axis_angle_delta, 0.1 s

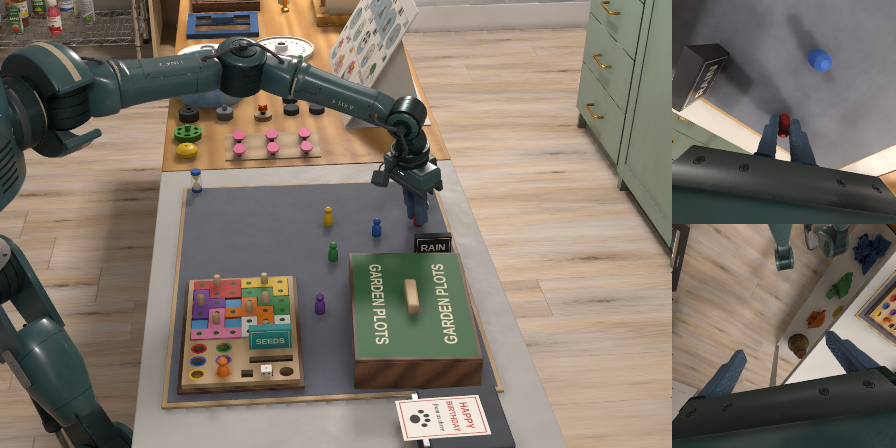R 369 -194 283, 0 0 -100, 0 100 0, 110. L 440 687 30, 5 17 -98, -96 28 0, 16. Base. Camera 1337 -640 993, -54 66 -53, 77 64 0

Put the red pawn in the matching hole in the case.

left position: 0.0 0.0 0.6; gripper: 1.0
base: 0.0 0.0 0.0
